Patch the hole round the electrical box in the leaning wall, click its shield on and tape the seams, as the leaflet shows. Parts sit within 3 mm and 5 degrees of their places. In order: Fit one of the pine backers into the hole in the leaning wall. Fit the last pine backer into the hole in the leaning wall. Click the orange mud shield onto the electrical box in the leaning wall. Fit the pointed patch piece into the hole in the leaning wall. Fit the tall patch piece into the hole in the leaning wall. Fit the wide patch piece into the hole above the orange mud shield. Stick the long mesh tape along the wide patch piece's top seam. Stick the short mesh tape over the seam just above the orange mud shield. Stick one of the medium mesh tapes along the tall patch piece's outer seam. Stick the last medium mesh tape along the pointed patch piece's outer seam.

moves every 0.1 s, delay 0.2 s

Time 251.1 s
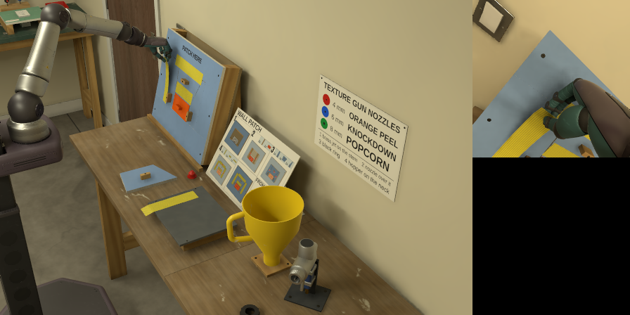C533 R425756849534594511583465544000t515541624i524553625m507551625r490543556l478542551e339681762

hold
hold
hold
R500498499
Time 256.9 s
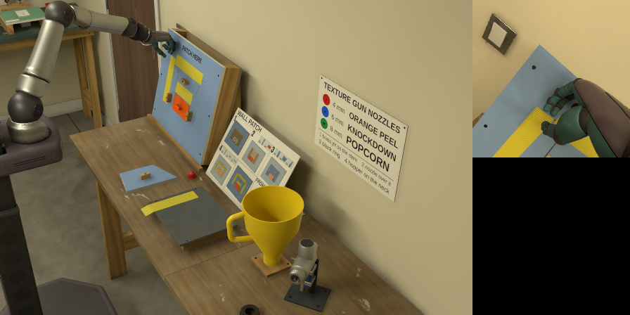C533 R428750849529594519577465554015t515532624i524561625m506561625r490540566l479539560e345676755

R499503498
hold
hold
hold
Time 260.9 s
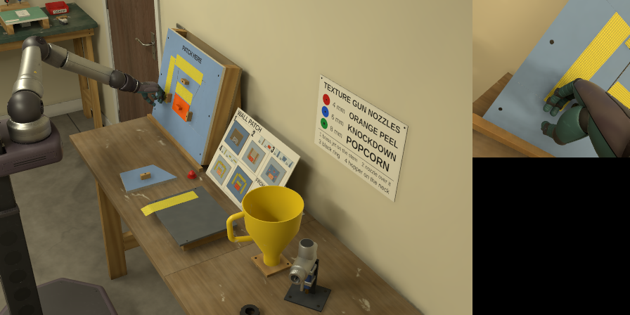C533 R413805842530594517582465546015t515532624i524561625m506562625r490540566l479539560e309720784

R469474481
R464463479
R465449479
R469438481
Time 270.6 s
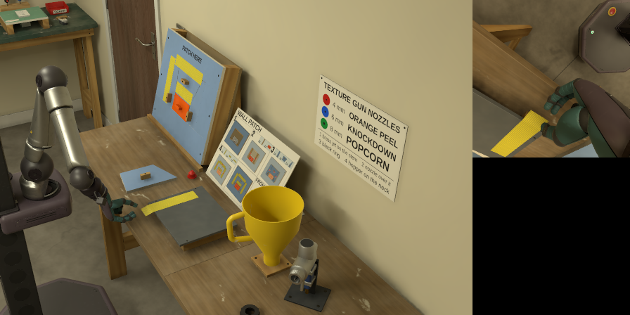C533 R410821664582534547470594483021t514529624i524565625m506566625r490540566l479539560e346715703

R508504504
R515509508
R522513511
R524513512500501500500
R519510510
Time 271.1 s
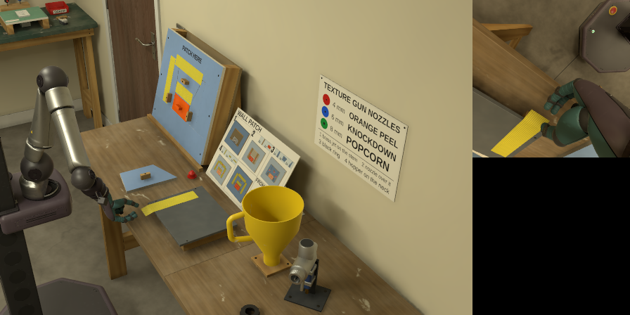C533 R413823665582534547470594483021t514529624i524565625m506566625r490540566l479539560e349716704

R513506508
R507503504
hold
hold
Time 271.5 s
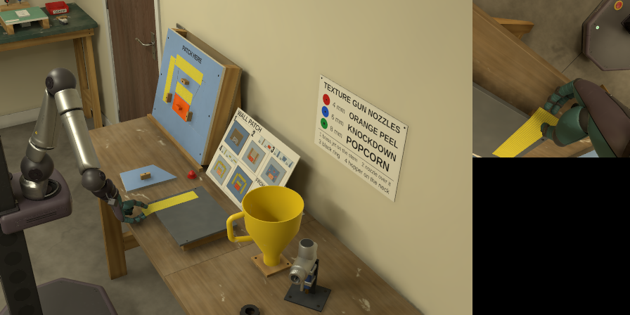C533 R420826669582534546470594483021t514529624i524565625m506566625r490540566l479539560e353718705

Rt501504500i500496500m500495500
hold
Ri500496500m500495500
Rt500503500i500495500m500495500
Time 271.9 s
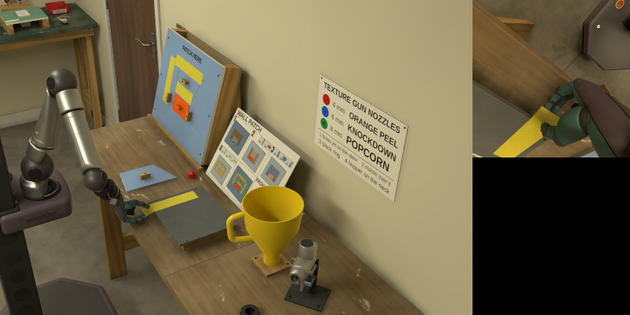C533 R420826669582534546470594483016t515531624i524563625m506562625r490540566l479539560e354718705

Rt500503500m500495500
Ri500495500m500495500
Rt500503500i500495500m500495500
Rt500503500i500495500m500495500
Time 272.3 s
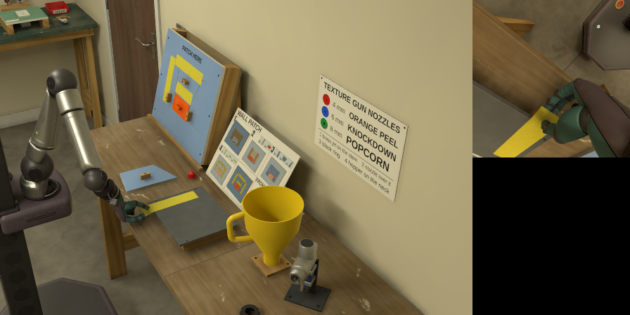C533 R420826669582534546470594483008t515534624i524558625m506557625r490540566l479539560e354718705

Rt500503500i500495500m500495500
Rt500504501i500496500
Rt500501499i500499499m500498499
Rt500507497i499497498m499497497r500500498l500501498
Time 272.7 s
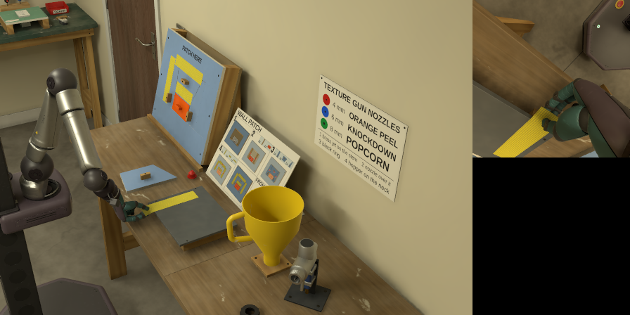C533 R420826669582534546470594483000t515537624i524553626m506552626r490540566l479539560e354718705

Rt501512495i498495498m499495497r500500497l501500497
Rt501514495i498495498m499494497
R499498500r500500497l501500497
R501492501r500500497
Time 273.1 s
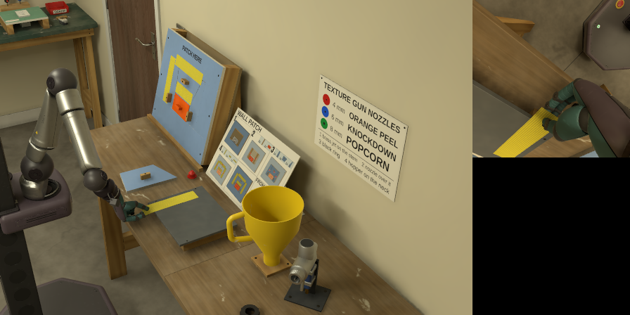C533 R420826669582534546470594483000t515538624i523551625m506551625r490540564l479539558e354718705

R504484502l500500497
R508474505r500500497l500500498
R512467507l500500498
R517461510r500501497l500501498
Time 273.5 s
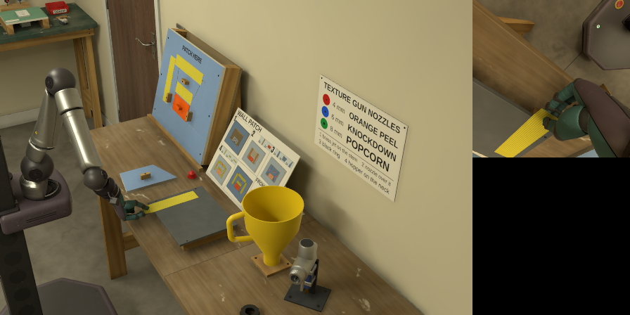C533 R420823669582534546470594483000t515539623i523550624m506550625r490540561l479539555e350717705

R520457512
R524452513
R527448515r499501498l500501499
R531445517
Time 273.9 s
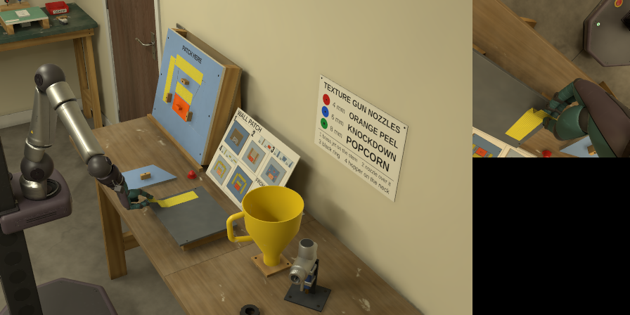C533 R426811672582535546470594483000t515539623i523551624m506551625r491540558l479540553e340714706

R534444519
R536444520r500502499l500501499
R537444521e503502509
R535446520
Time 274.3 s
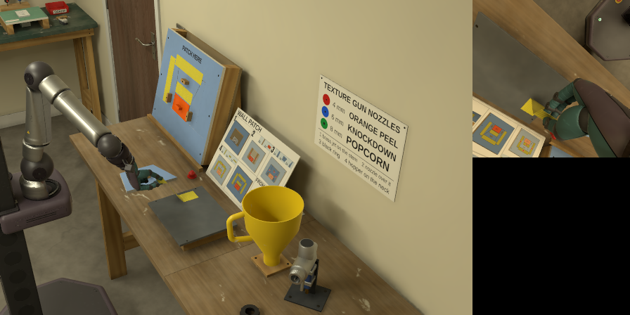C533 R438791679582535546470594483000t515540623i523551625m506550625r490542556l478541552e334713707

R531450518
R523459513
R515470508
R507483505
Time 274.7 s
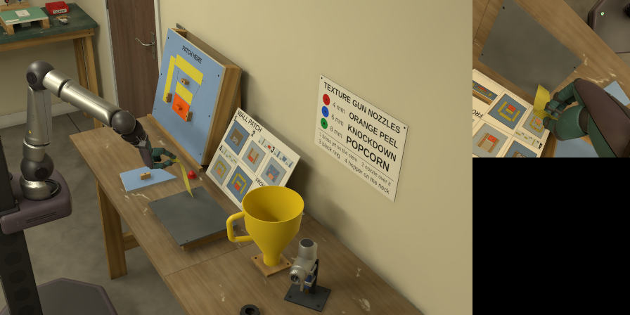C533 R447776684582535546470594483000t515540623i523551625m506550625r490543556l478542551e337714710

R503492502
hold
Rt500511496
hold
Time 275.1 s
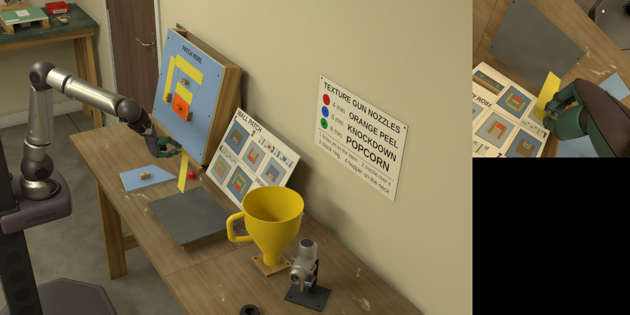C533 R450771686582535546470594483000t515540623i523551625m506550625r490543556l478542551e338714710

hold
hold
hold
R499499499
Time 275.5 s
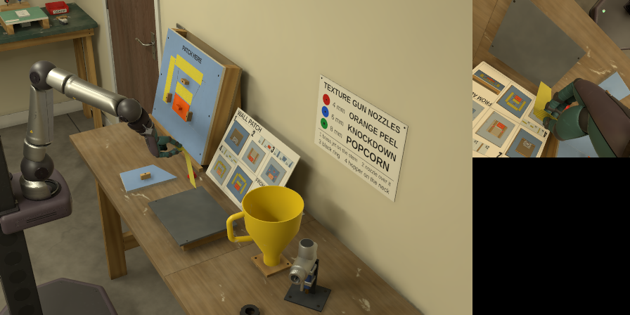C533 R451771686582534546470594483000t515540623i523551625m506550625r490543556l478542551e338714710

hold
hold
R497494500493497499500
R495490502485494498500
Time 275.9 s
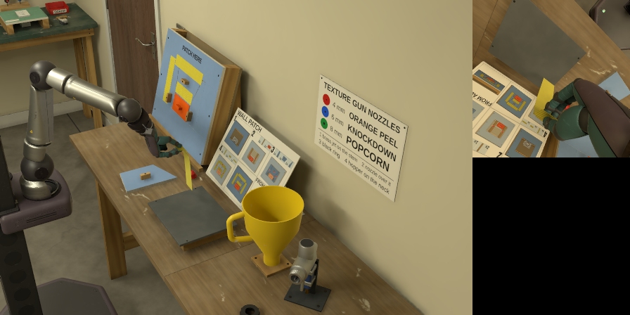C533 R450770686582534546470594483000t515540623i523551625m506550625r490543556l478542551e338714710

R493484505476490496500
R492482509470488495500
R491481514467486495500
R490482519466485495500
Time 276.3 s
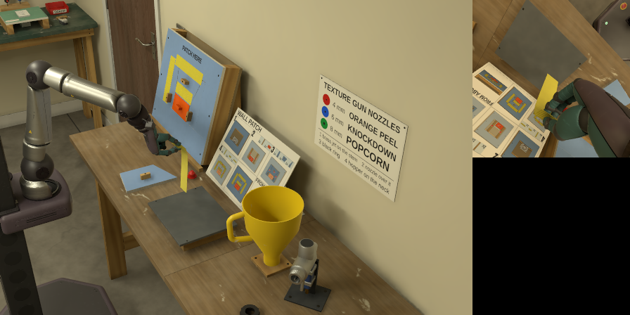C533 R449767687579542545475589461000t515540623i523551625m506550625r490543556l478542551e331712708

R489483524466483495500
R488485529467482496500
R487486534467481496500
R487487538467480496500t499511496i500497499
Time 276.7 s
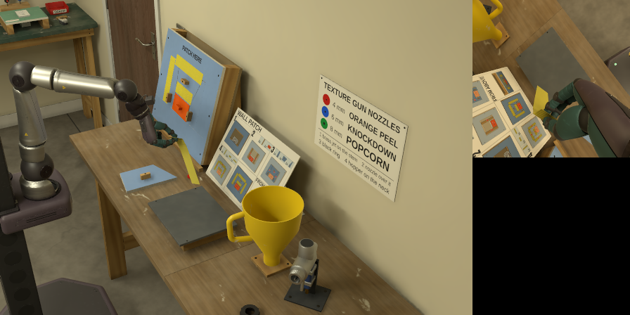C533 R446763693574553542488572431000t515540623i523551625m506550625r490543556l478542551e320711699

R487488542468479496500
R487489544469478497500
R487491547469477498500
R487493549470476498500
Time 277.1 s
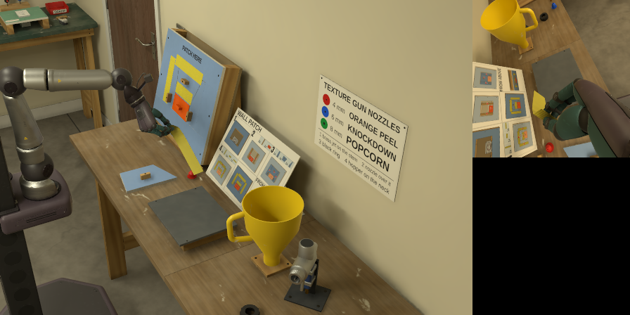C533 R441759705568564536508542410000t515540623i523551625m506550625r490543556l478542551e316712692

R487494551471475499500
R488495552472474500500
R488496553473473500500
R489498554474472501500
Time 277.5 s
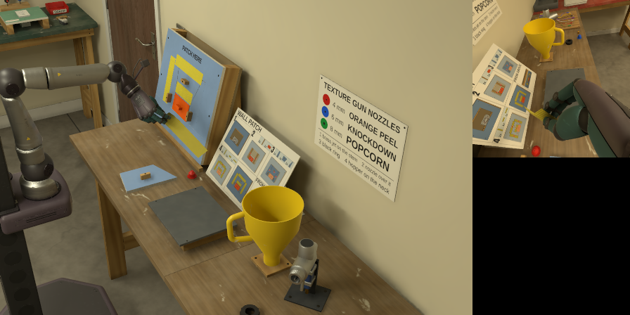C533 R437757721560574530534510407000t515540623i524551625m506550625r490543556l478542551e316712691

R491499553475472501500
R492499552475471502500
R494500551476470502500
R495501550477469503500
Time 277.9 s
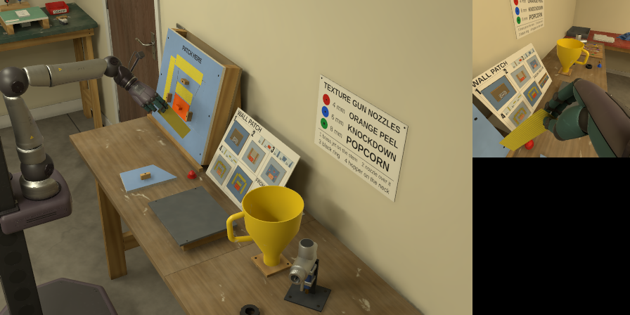C533 R433757738550583524561485422000t515540623i524551625m506550625r490543556l478542551e318712694

R497501547478469504500
R499502545479469505500
R501502542481468505500
R504503539482468506500
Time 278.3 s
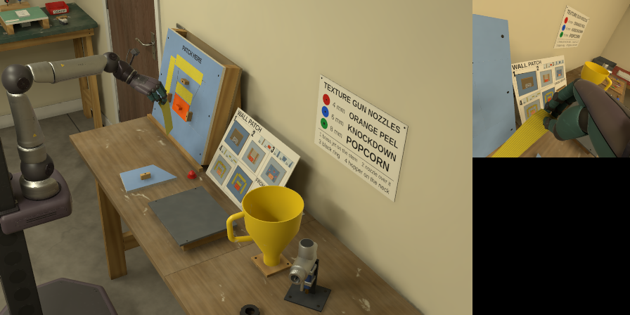C533 R431757755540590516584471454000t515540623i524551625m506550625r490543556l478542551e320711700

R506503534483468506500
R508503529484468506500
R511503524486470506500
R514503519488472506500
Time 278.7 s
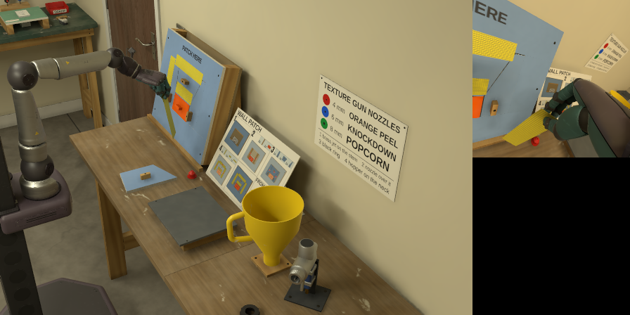C533 R432759767529595509596472492000t515540623i524551625m506550625r490543556l478542551e323712706

R520501517490477504500
R527499515493482501500
R534497514497489498500e522507529
R540495514500494496500
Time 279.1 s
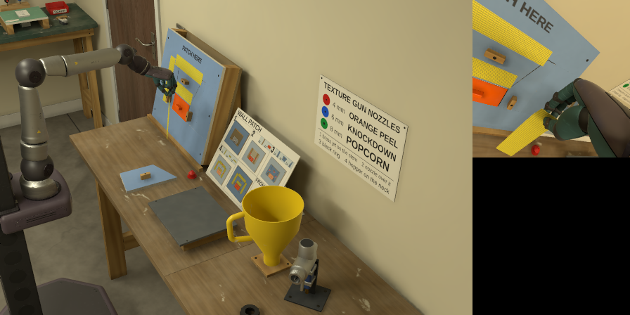C533 R437760774521598503595479524000t515540623i524551625m506550625r490543556l478542551e329713714

R542494514502497494500
R542492513502499492500
R538492511503500492500
R532492509503500492500
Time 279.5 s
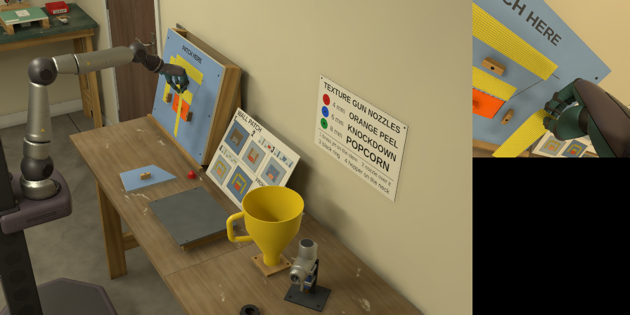C533 R452758780526597504591475532000t515540623i524551625m506550625r490543556l478542551e337716723

R523494507503500494500
R515495504502500495500
R508497502501500497500
hold
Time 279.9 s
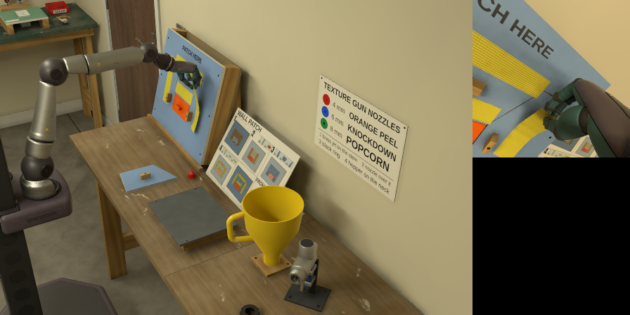C533 R461756783532595506589468531000t515540623i524551625m506550625r490543556l478542551e342718727

hold
hold
hold
hold
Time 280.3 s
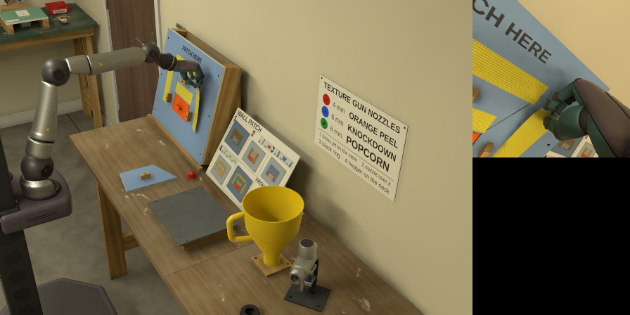C533 R462756783534594506589466531000t515540623i524551625m506550625r490543556l478542551e343719727

hold
R499499498
hold
hold
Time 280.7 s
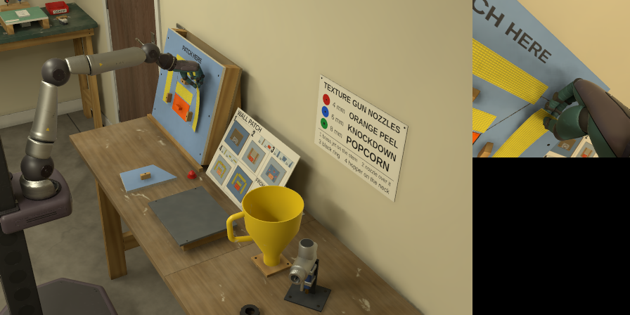C533 R462756783534594506589466531000t515540623i524551625m506550625r490543556l478542551e343719727

R500499498500499500500
R500499498500498500500
R500499498500496500500
R499499498500496500500
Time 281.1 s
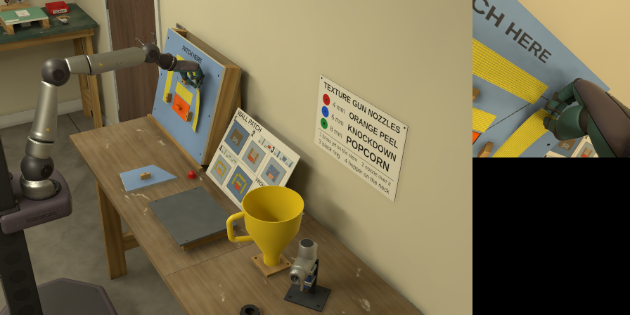C533 R462756783534594506588466532000t515540623i524551625m506550625r490543556l478542551e343719727

R499500498500496500500
R499499498501496500500
R499499498501495499500
hold
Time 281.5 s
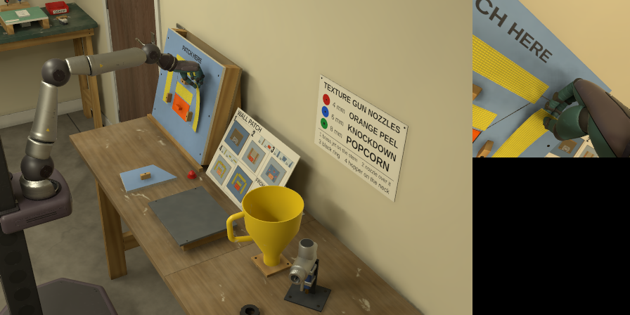C533 R462756783534594508587466536000t515540623i524551625m506550625r490543556l478542551e343718725

R499499498500496500500
R499500499
Rt500511496i499495498
R499500498500499500500
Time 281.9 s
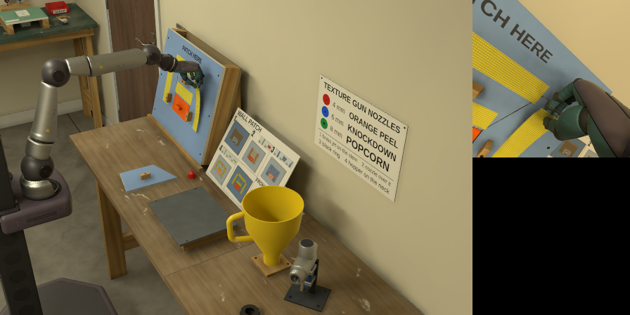C533 R462756783534594510585465540000t515540623i524551625m506550625r490543556l478542551e344718724

hold
hold
R500499499
hold
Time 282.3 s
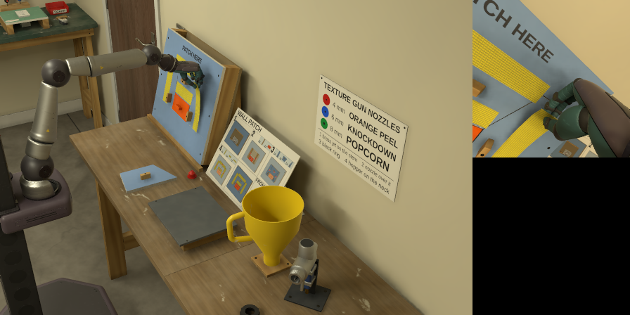C533 R462756783533594510585466540000t515540623i524551625m506550625r490543556l478542551e344718723

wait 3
R500499499
hold
R501500499501499500500
R501500499501498500500
R501500498501497500500
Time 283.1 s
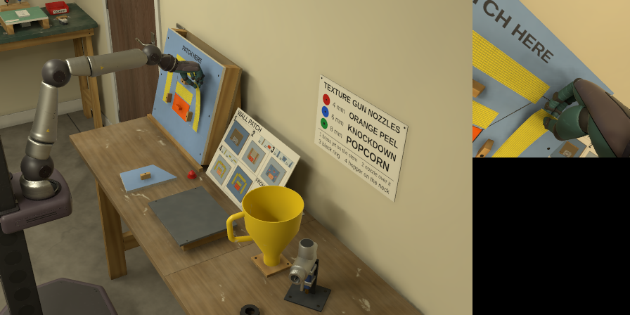C533 R462756783533594510585466540000t515540623i524551625m506550625r490543556l478542551e344718723

R501499498501497500500
R501499498501496501500
R500499498501496501500
R500499498501496501500
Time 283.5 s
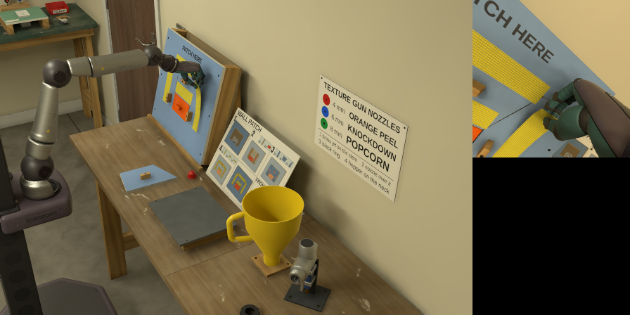C533 R463756783533594512583465543000t515540623i524551625m506550625r490543556l478542551e345718722

R500499497501496500500
R500499497501497500500
R500500497501497500500
R499501497501497500500
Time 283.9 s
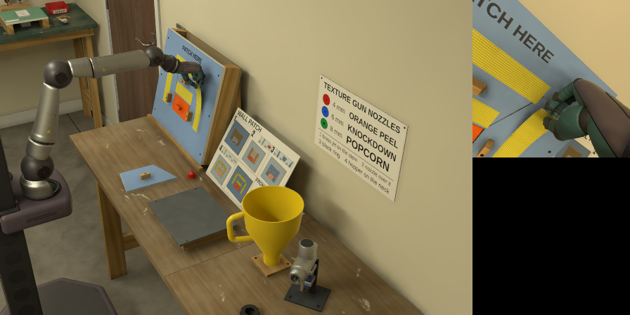C533 R463756783532594514582466546000t515540623i524551625m506550625r490543556l478542551e346718720

hold
R499501497501498500500
R499501497
R499502498
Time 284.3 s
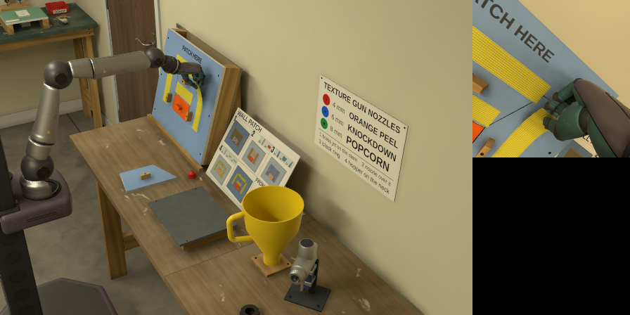C533 R463757783531594516581465548000t515540623i524551625m506550625r490543556l478542551e347718719

hold
R499501498
R499501498
R498501498
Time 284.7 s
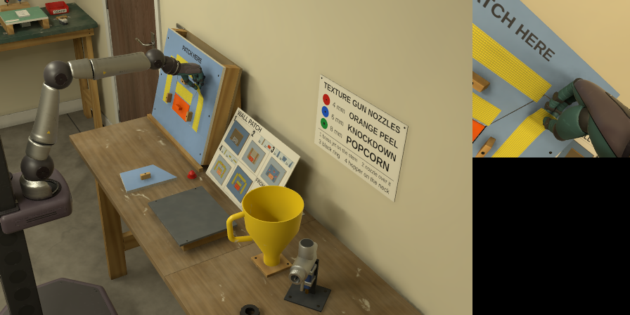C533 R463757783531594516580465549000t515540623i524551625m506550625r490543556l478542551e347718719

R499501498
R499502498
R499502498
R499502498
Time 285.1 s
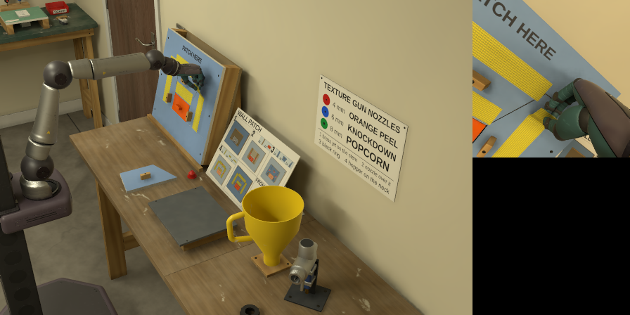C533 R463758783531594516580465548000t515540623i524551625m506550625r490543556l478542551e347717719

R498502498
hold
R499501499
hold
